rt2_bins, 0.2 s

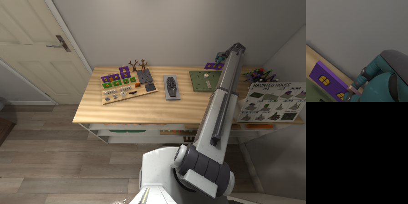R 855 -386 135, 0 0 -100, 100 0 0, 0, tips 21 38 123, 20 54 121, 6 29 74, -8 26 70, -17 29 63. Base. Head 0 57. Camera 24 169 800, 54 0 -84, 0 -100 0

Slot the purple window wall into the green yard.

0 128 128 136 128 128 128 255 128 128 128 128 128 128 128 128 128 128 128 128 128 128 128 128 128 128 128 128
